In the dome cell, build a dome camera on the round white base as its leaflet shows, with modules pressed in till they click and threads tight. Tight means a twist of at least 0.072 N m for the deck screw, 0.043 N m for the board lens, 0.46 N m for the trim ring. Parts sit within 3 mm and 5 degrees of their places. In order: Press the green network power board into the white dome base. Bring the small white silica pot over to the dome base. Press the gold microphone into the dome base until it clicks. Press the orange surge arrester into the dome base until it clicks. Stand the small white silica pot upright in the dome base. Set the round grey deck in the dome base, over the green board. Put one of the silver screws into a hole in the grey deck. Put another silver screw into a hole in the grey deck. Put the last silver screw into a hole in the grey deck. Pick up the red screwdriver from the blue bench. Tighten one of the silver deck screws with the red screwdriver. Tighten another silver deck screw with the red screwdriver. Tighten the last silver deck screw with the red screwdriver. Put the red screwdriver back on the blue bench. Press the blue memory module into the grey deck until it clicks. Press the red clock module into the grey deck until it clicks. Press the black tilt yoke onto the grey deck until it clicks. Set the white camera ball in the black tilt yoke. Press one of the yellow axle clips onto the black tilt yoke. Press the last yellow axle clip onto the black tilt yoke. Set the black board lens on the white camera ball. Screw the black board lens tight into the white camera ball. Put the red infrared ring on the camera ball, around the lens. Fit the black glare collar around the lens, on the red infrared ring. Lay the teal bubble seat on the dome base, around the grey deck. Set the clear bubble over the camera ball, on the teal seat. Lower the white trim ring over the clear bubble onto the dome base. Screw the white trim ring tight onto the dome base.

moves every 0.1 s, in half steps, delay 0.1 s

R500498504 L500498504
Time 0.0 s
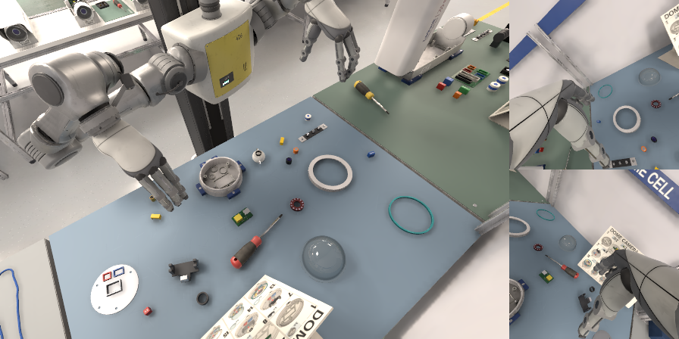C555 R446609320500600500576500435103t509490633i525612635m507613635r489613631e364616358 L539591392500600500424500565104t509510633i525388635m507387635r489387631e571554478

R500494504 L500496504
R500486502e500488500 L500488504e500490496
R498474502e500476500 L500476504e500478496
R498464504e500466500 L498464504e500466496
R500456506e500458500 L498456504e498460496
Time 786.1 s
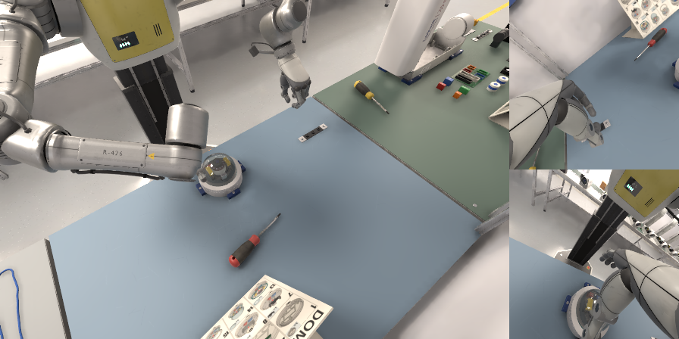C555 R449636355502600497454504589103t506463617i525638617m507638617r489638613e381576331 L525638413500600501441499581005t517464623i519434624m507453580r489457571e539535497

R440490460500432502500e502430494
R442492460498436504500e496422496
R446492462498442504500e492440498
R452490466500448502500e492446500
R460494474500458502500e494450502
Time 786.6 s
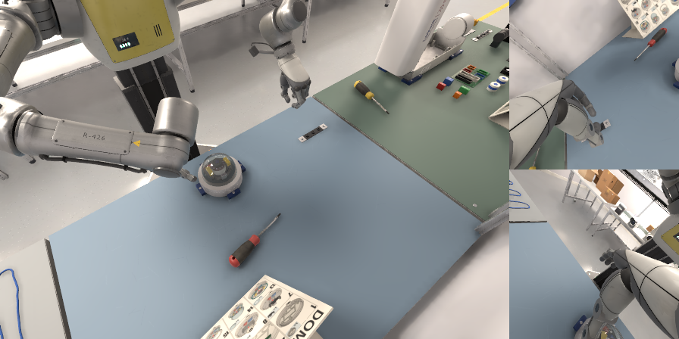C555 R434633344504600498410504544103t506463617i525638617m507638617r489638613e377558329 L525638413500600501441499581005t517464623i519434624m507453580r489457571e539535497

R468496480500468502500
R478496486500478502500
R486498492500486500500
hold
hold
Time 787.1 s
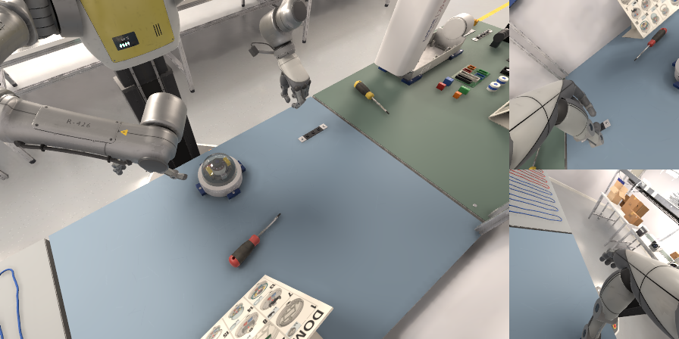C555 R428633340504600499403504523103t506463617i525638617m507638617r489638613e375553329 L525638413500600501441499581005t517464623i519434624m507453580r489457571e539535497

hold
hold
hold
hold
hold
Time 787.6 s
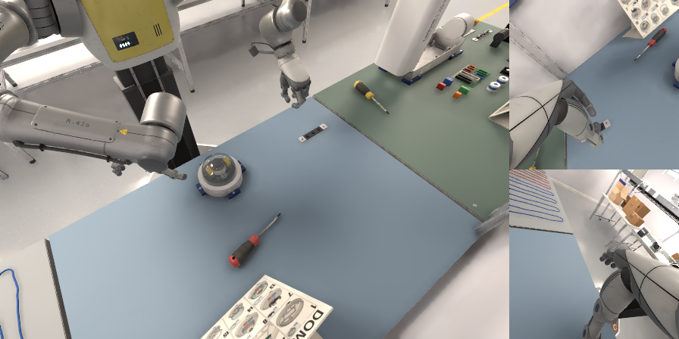C555 R428633339504600499403504522103t506463617i525638617m507638617r489638613e375553329 L525638413500600501441499581005t517464623i519434624m507453580r489457571e539535497

hold
hold
hold
hold
hold
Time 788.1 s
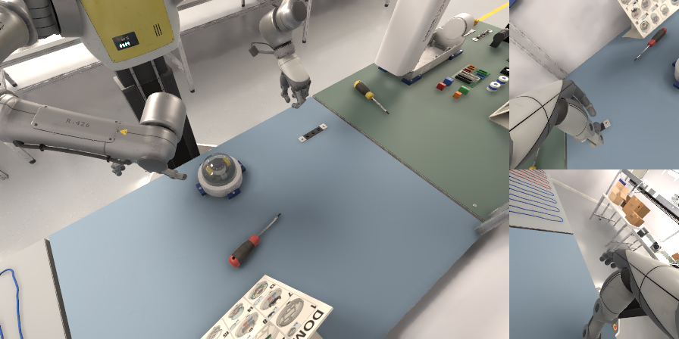C555 R428633339504600499403504522103t506463617i525638617m507638617r489638613e375553329 L525638413500600501441499581005t517464623i519434624m507453580r489457571e539535497

done
